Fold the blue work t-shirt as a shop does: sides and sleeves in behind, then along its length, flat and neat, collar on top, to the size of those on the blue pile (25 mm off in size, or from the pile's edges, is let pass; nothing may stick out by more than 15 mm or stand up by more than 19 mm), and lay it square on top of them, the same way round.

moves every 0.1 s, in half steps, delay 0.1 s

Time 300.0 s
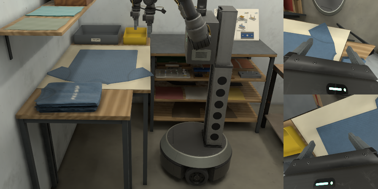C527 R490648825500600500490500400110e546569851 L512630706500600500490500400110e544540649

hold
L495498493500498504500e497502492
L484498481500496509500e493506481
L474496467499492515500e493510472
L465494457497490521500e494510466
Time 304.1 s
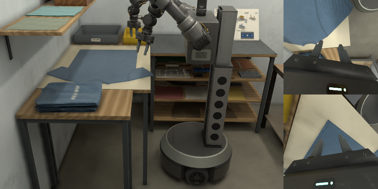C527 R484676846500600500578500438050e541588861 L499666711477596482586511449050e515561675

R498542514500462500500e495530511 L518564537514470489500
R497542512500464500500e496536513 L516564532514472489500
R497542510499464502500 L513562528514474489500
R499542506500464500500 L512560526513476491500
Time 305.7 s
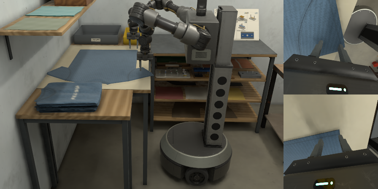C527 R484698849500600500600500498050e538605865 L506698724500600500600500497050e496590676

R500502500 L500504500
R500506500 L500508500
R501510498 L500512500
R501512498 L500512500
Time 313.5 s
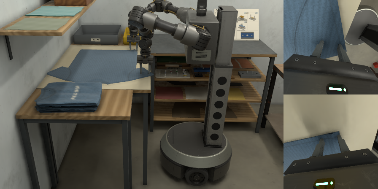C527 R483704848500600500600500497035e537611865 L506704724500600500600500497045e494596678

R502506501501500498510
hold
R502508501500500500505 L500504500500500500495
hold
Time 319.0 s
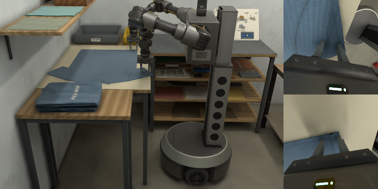C527 R484704848499600500600501497040e537611865 L506704724500600500600500497038e494596678

L498506499500500500497
R502508501
hold
R502506501501500498497
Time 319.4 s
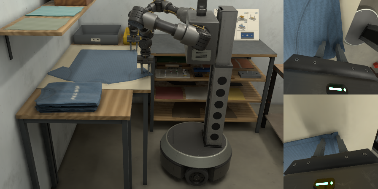C527 R484704848499600500600501497036e537611865 L506704724500600500600500497033e494596677

hold
R502508501501500498497 L500504500498500499497
hold
R502508501498500499495 L500506500500500500495
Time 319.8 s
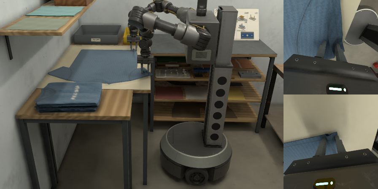C527 R484704848499600500600501497030e537611865 L506704724500600500600500497030e494596678

hold
R502506501
R502506501501500498500
R502508501501500498495 L498504499500500500495
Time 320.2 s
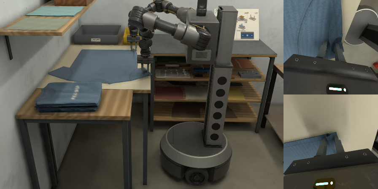C527 R484704848499600500600501497025e537611866 L506704724500600500600500497025e494596677

hold
R502506501501500498497 L500506500
R502506501501500498490
R502508501
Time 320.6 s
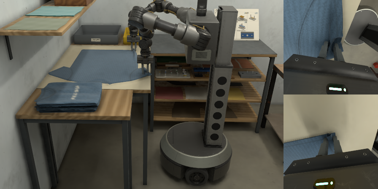C527 R484704848499600500600501497012e537611865 L506704724500600500600500497020e494596677

R500508500498500499509
hold
hold
R500506500
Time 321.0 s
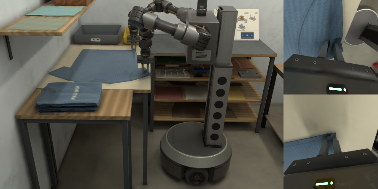C527 R484704848499600500600501497020e537611866 L506704724499600500600501497020e494596677

R500506500501500498500
hold
hold
hold
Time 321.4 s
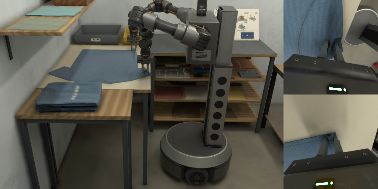C527 R484704848500600500600500497020e537611865 L506704724499600500600501497020e494596677

hold
hold
R500508500
hold
hold
R500506500
hold
hold
hold
hold
R500508500
hold
R500506500
hold
hold
hold
hold
hold
R500508500
hold
R500506500
hold
hold
hold
hold
hold
R500508500
hold
R500506500
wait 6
R500508500
hold
R500506500500500500495 L499506502500500500495
hold
hold
L498506499501500498497
hold
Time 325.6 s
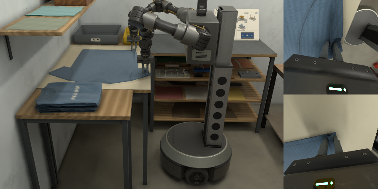C527 R484704848499600501600501497020e537611865 L506704724499600500600501497013e494596677

R500508500
L500504500
R502506501
R502506501499500497495 L500506500498500499497
hold
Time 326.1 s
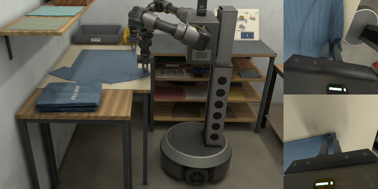C527 R484704848499600500600501497011e537611865 L506704724500600501600500497010e494596677

R500508500498500499497 L500506500500500500497
R500508500500500500500 L500506500500500500500
L500506500500500500495
R500506500
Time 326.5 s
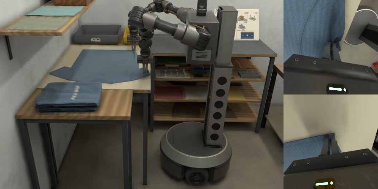C527 R484704848499600500600501497007e537611865 L506704724500600500600500497003e494596677

hold
hold
hold
L498504499
hold
L500506500
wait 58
L500504500
hold
R500504500 L500502500
hold
R500502500499500497500 L500500500
L500500500498500499500
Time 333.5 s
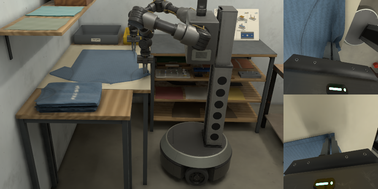C527 R484704848500600500600500497007e537611865 L506704724500600500600500497003e494596677

R500500500498500499495 L500498500
R502500501500500500500
hold
hold
